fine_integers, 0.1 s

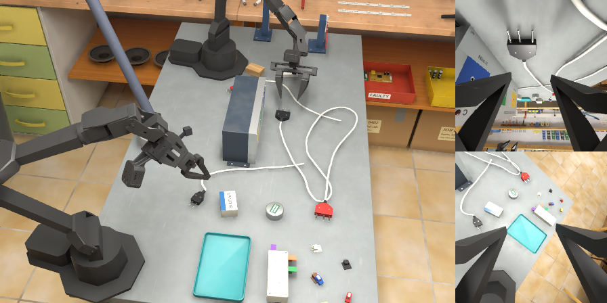R 292 -352 303, 54 24 -81, 73 -61 31, 66. L 376 255 79, 5 -64 -77, 100 3 4, 53. Camera 597 -1066 1107, -23 68 -69, 95 31 -1
29187,-35233,30264,26094,13663,9643,6600,37550,25478,7861,17883,18141,-6106,5268

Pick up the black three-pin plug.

29189,-35235,30266,26069,13674,9638,6600,36841,25671,6133,18063,17876,-6323,6318
